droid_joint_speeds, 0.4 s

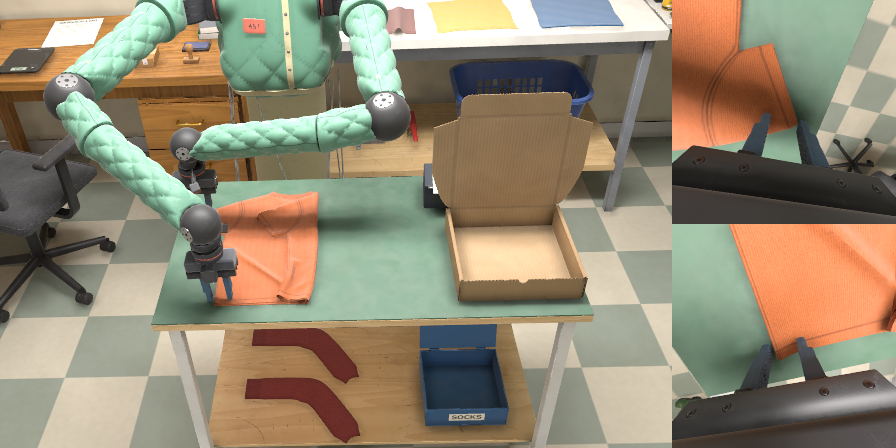R joints 86 26 -103 76 -89 72 -130, 916 -96 23, 0 5 -100, 0 100 5, 36. L joints 79 11 -98 105 -104 83 -84, 598 -188 25, 0 0 -100, 0 -100 0, 38. Torso joints 669. Base. Camera 2102 219 1165, -78 -2 -62, 0 100 -4

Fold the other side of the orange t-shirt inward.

[-0.02, -0.01, -0.01, -0.02, -0.01, -0.02, -0.01, 0.67, -0.02, -0.01, -0.02, -0.02, -0.02, -0.02, -0.03, 0.66, 0.000, 0.000, 0.000, 0.000]
